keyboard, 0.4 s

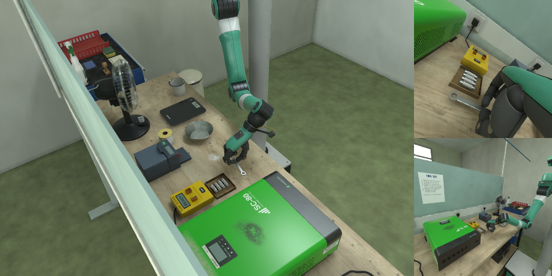R 25 1092 1032, -11 99 -3, -91 -12 -40, 0, tips 24 42 133, 27 69 136, 9 56 79. Camera 1142, -6 67 74, 100 9 0

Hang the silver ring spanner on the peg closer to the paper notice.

> d3 r78 s33 i7 q6 j12
